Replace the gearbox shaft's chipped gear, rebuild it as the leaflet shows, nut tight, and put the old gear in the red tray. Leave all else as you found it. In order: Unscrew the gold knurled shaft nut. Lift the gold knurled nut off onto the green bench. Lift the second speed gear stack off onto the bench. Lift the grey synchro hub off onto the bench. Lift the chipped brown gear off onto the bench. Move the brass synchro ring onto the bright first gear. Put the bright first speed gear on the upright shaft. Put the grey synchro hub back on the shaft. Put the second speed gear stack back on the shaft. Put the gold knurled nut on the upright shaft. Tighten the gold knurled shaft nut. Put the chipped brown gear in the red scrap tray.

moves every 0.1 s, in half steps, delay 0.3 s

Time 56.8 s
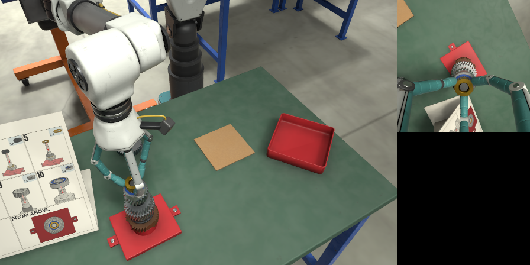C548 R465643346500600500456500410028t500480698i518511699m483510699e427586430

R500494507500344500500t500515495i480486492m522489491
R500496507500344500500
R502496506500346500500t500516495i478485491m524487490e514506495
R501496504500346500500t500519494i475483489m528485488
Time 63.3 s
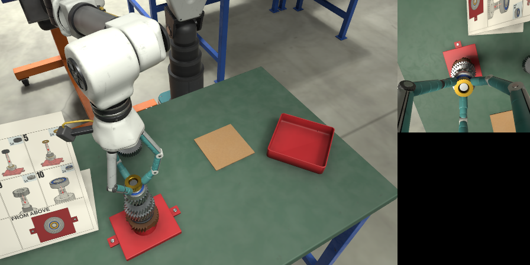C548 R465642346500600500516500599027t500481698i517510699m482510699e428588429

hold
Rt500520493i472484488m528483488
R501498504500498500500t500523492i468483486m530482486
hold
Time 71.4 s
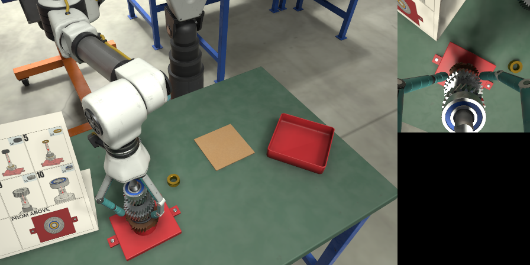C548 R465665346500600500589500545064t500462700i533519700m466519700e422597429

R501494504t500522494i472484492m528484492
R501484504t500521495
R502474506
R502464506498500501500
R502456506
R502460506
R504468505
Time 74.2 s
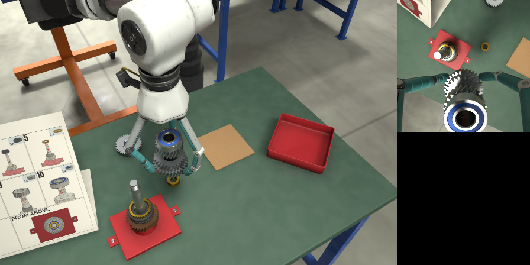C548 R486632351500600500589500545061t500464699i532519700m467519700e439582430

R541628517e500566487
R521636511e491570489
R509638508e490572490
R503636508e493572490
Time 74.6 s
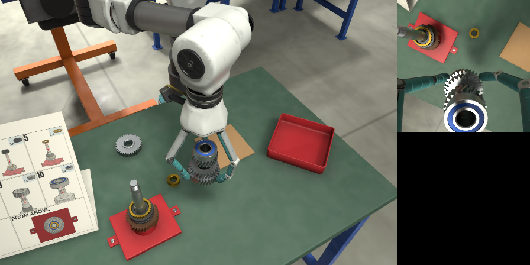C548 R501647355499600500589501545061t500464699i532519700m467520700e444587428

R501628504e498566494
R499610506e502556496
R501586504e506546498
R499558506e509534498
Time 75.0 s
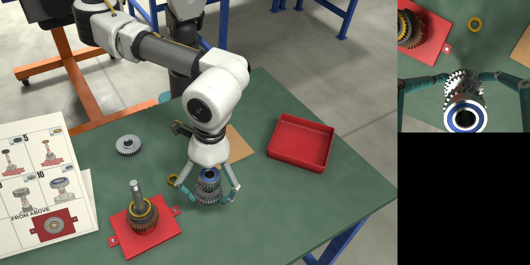C548 R502670356499600500589501545061t500464699i532519700m467519699e442598426

R500538507e509526498
R501518504e510516500
Rt500519496i472485491e510510500
hold
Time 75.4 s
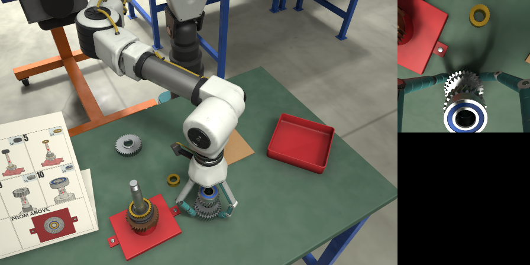C548 R502686356500600500589500545061t500464699i532519700m467520700e441605426

hold
hold
R501498504t500510498i486492497m514491497
Rt500501500i500500501m500500501
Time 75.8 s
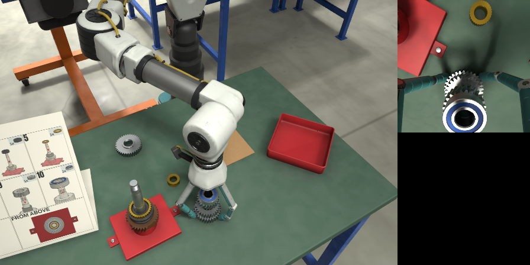C548 R502688356500600500589500545061t500464699i532519699m467519699e441607426

R501496504t500499500i501501500m499501500
R501492504t500499500i501501500m499501500
R501478504t500498500i501501500m499501500
R501456504t500498500i502501500m498501500
R501426504t500493500i505503500m495503500
R500400503t500499500i501500499m500499499e510454503
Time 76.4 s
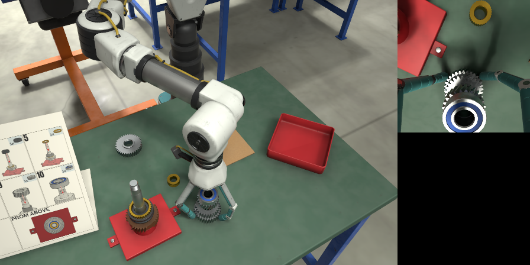C548 R502687356500600500589500545066t500462699i534520700m465521700e441607426

R500376503
R500362503i498499500m503498500
R496356505
R492354503
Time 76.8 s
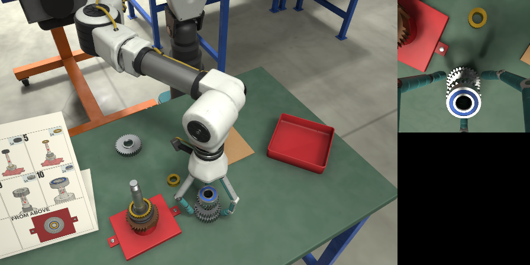C548 R502679356500600500589500545074t500457699i537522700m462522700e441603426

R479356499e521436511
R461360495
R436378489
R411400483
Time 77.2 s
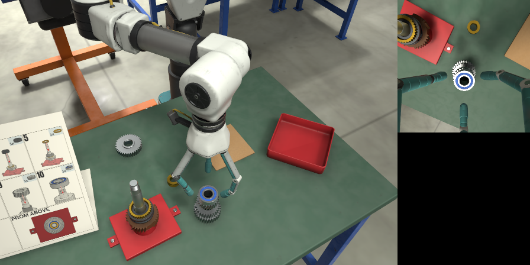C548 R502657356500600500589500545069t500459699i535521700m465520700e443593427

R388432475
R372460472
R367490471e451504502
R371516473e447512503
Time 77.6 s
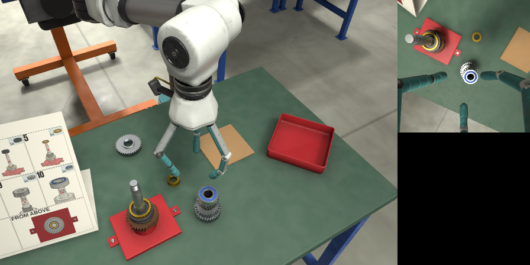C548 R494638353500600500589500545069t500459699i535521700m465520700e442584429

R397556478e447530500
R430592488e451546495
R462620496e455558497
R484632499
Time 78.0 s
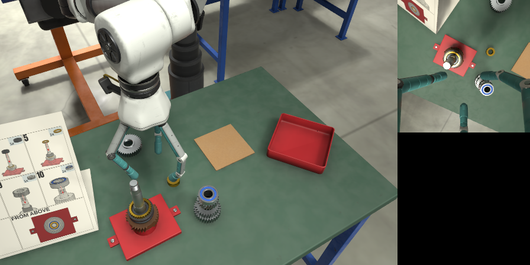C548 R474634348500600500589500545069t500459699i535521700m465520700e434584430

R495630504
R499622506
R501596504
R501570504t500502500i498498500m503498500
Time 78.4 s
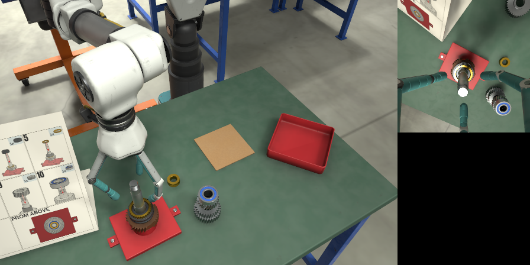C548 R465651346500600500589500545069t500459699i535521700m465520700e425591429

R501540504t500505500i496497500m504498500
R501520504t500500501i499500500m501499500
R501508504t500505500i493496499m507496499
Rt500502500i498499500m501499500
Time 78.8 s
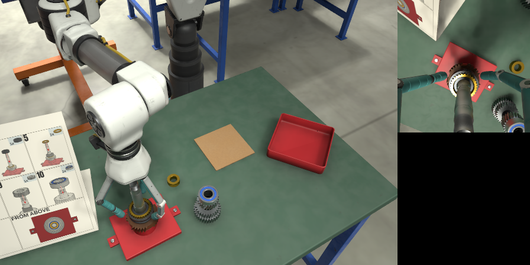C548 R465668346500600500589500545068t500459699i535520700m466520700e422599429

Rt500507499i493496499m507496499
Rt500502500i499499500m499500500
Rt500505500i496498500
Rt500503499i496497499m505497499
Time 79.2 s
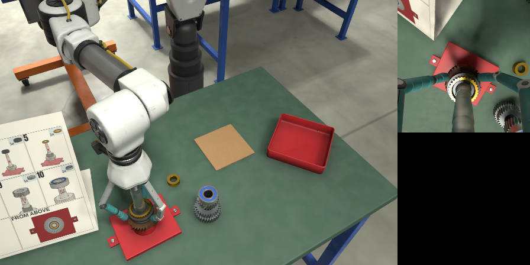C548 R465671346500600500589500545057t500464699i529517699m470517699e422600429

Rt500509498i488493497m515492497
Rt500515496i480488494m522488494
Rt500516496i479487494m522488494
R501494504m520489494
R501484504i480489494
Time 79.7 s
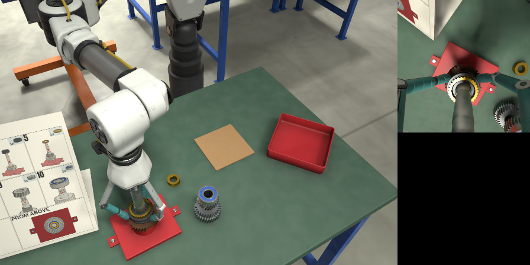C548 R465671346500600500589500545052t500468699i527516699m471516699e422600429

R501474504m520488494
R501464504
R501462504
R501468504
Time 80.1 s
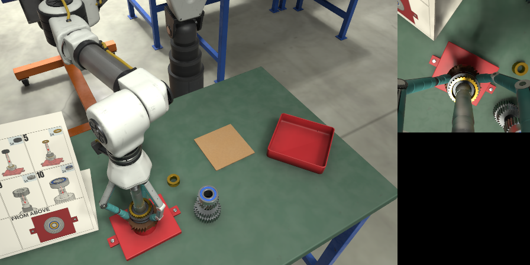C548 R465671346500600500589500545050t500469698i527515699m472516699e422600429

Re513490497
hold
hold
hold
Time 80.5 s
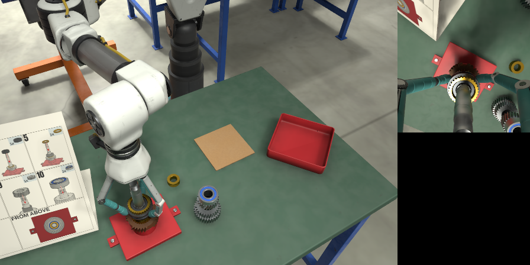C548 R465666346500600500589500545050t500469698i526515699m472516699e422599429

hold
R501478504
R501458504
R501428504i481488494
R501406504
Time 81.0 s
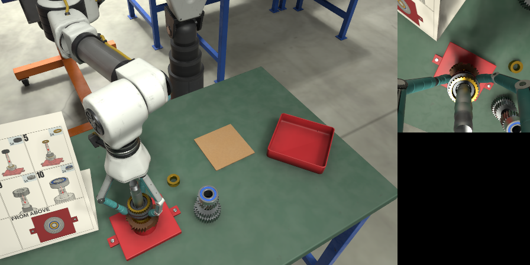C548 R465665346500600500589500545050t500469698i526515699m472516699e422597429

R501388504
R502380506e540452500
R502378509e539446505
R500382520
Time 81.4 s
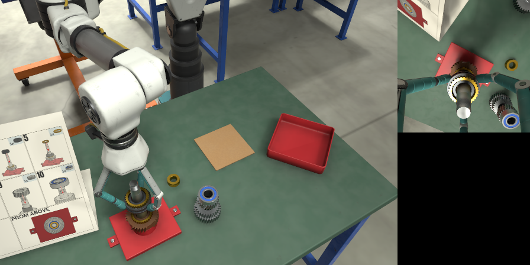C548 R465657346500600500589500545050t500469698i527515699m472516699e423594429

R496402551
R490428586
R486460617
R483486632e375510544
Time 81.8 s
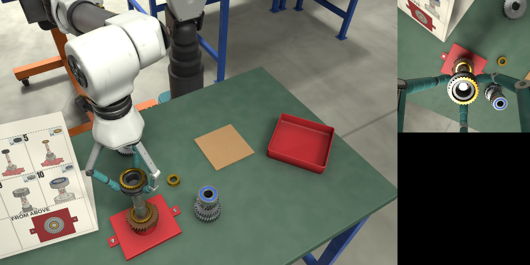C548 R465640346500600500589500545050t500469698i527515699m472516699e427586430

R485518635
R486548627
R490580609
R492604585
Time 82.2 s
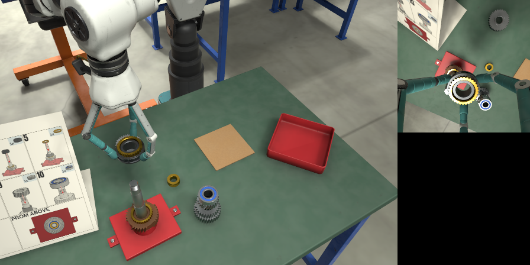C548 R463631361500600499589501545050t500469698i527515699m472516699e412584435

R497622558e447548523
R498632537
R500634520
R500636513
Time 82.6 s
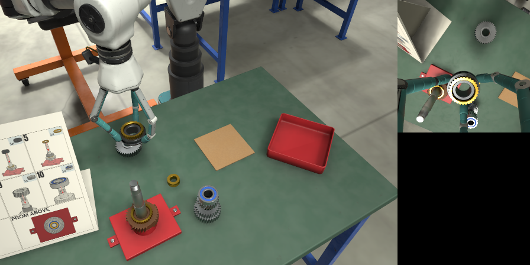C548 R461642378500600499589501545050t500469698i527515699m472516699e396590441

R502634506
R501626504
R501604504e497528500
R501580504e499524498
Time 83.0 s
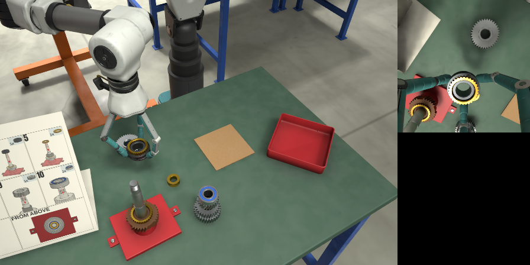C548 R460663382500600500589500545050t500469698i527515699m472516699e391598443

R500556503e500514500
R501538504
R500522503
hold
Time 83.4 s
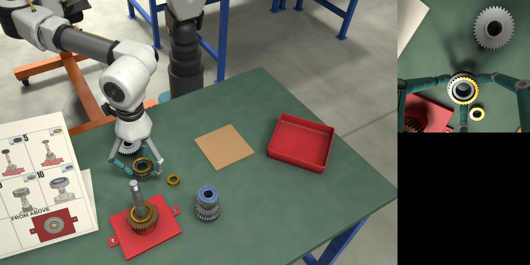C548 R460682382500600500589500545050t500469698i527515699m472516699e391603443

hold
hold
Rt500511498i485491496m514490496
Rt500504499i495497499m505497499
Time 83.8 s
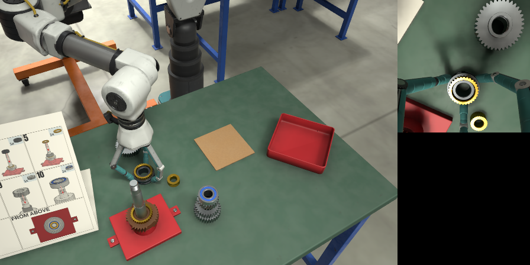C548 R460687382500600500589500545050t500469698i527515699m473516699e391604442

R501496504t500499500i501500500m499500500
R500492503t500499500i501501500m499501500
R500476503t500499500i501501500m499501500
R500454503
R502422503t500497500i503501500m498501500
R502396503t500490500i510506500m492505500
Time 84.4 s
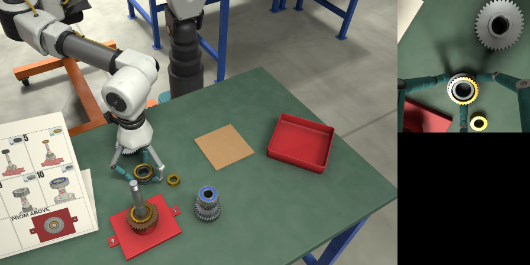C548 R460687382500600500589500545054t500466699i529516699m470517699e391604442

R502374503t500485500i513508500m487507500
R501360502t500488501e506456501
R502352499
R502350493
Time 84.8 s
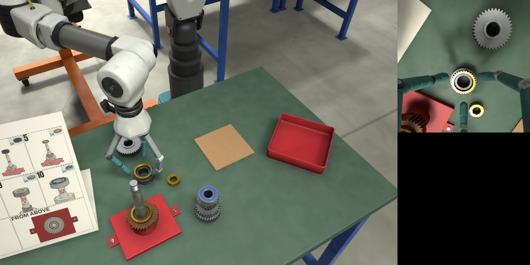C548 R460676382500600500589500545068t500460699i535520699m465520699e390602443

R503354478
R507362460
R511382429
R514406403
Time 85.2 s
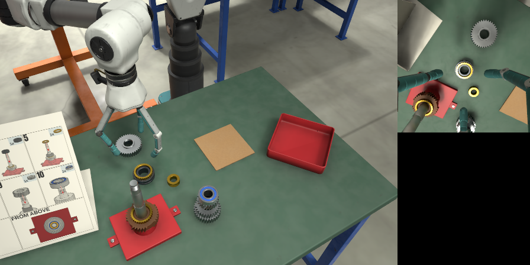C548 R460653381500600500589500545086t500451700i542524699m457525699e392595443

R515440382
R517470371e631468454
R516510374
R513546386
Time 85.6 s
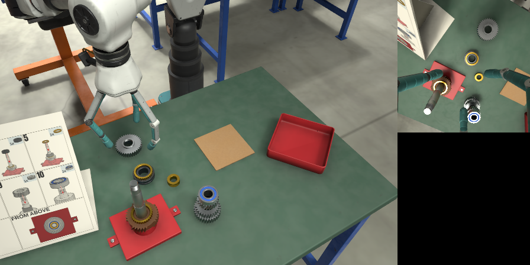C548 R462636369500600500589500545086t500451700i542524699m457525699e402588438

R509586423
R504618456
R499636483
R498642497e476562495
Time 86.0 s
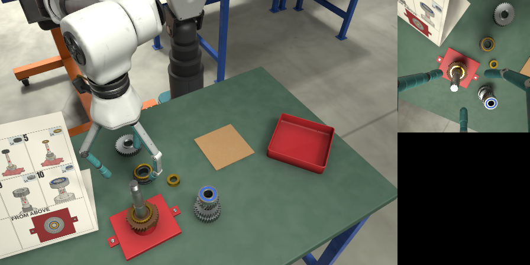C548 R465637350500600502589499545086t500451700i542524699m457525699e422585431

R500638503
R501626504
R501600504
R501572504t500503500i497499501m503499501
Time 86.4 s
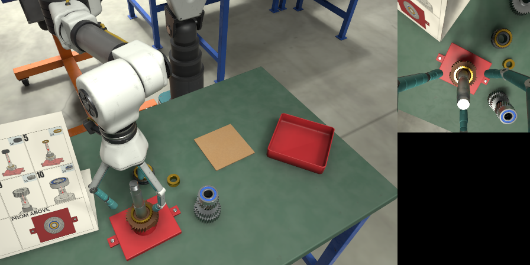C548 R465658346500600500589500545086t500451700i542524699m457525699e425594429

R501542504i496498500m504498500
R501522504t500508499i489494499m511494499
Rt500501500i499499500m501499500
Rt500501500m499500500
